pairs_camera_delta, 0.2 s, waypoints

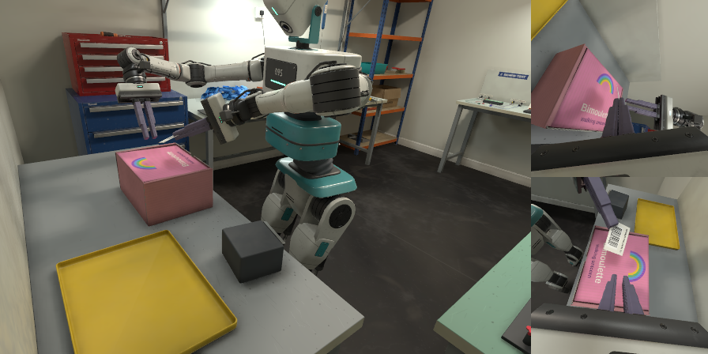R -368 -135 1001, 28 96 -7, -78 18 -59, 14. L -253 -124 918, -91 27 33, -37 -87 -33, 0. Base. Camera 519, 6 -91 -42

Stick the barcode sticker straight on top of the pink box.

R: position x=+0 y=+0 z=+0 rotation rx=+0.0 ry=+0.1 rz=+0.0 | L: position x=-24 y=+11 z=+26 rotation rx=-2.1 ry=-5.3 rz=-3.0 grip=+1 | base forward=-1 left=+0 turn_left=+0.0
